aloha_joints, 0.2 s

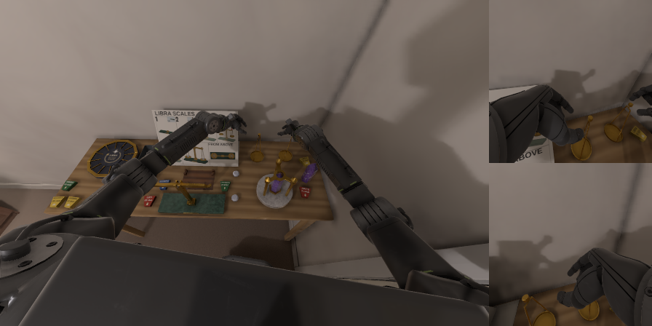R joints 40 21 -45 76 19 -44 84, 678 -79 251, 31 62 -72, 89 -45 0, 19, tips 13 17 104, 13 61 106, 6 37 62, -8 34 55, -18 33 50. L joints 45 28 -50 74 56 -37 51, 659 88 259, 8 -69 -72, -99 -13 1, 19, tips 12 -17 104, 13 -61 105, 5 -37 62, -8 -33 56, -18 -33 50. Torso joints 918. Base. Head 8 56. Camera 126 11 776, 56 8 -83, 15 -99 0
[0.788, 0.497, -0.871, 1.291, 0.975, -0.640, 0.883, 0.24, 0.012, -0.017, 0.104, 0.013, -0.061, 0.105, 0.005, -0.037, 0.062, -0.008, -0.033, 0.056, -0.018, -0.033, 0.050, 0.705, 0.361, -0.780, 1.332, 0.338, -0.768, 1.466, 0.24, 0.013, 0.017, 0.104, 0.013, 0.061, 0.106, 0.006, 0.037, 0.062, -0.008, 0.034, 0.055, -0.018, 0.033, 0.050, 0.918, 0.000, 0.000, 0.000, 0.146, 0.971]

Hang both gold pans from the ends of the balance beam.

[0.837, 0.333, -0.890, 1.020, 0.988, -0.536, 0.795, 0.24, 0.012, -0.017, 0.104, 0.013, -0.060, 0.105, 0.005, -0.037, 0.062, -0.008, -0.033, 0.056, -0.017, -0.033, 0.050, 0.716, 0.411, -0.749, 1.204, 0.409, -0.655, 1.405, 0.24, 0.013, 0.018, 0.104, 0.013, 0.061, 0.106, 0.006, 0.037, 0.062, -0.008, 0.034, 0.055, -0.018, 0.033, 0.050, 0.918, 0.000, 0.000, 0.000, 0.143, 0.970]
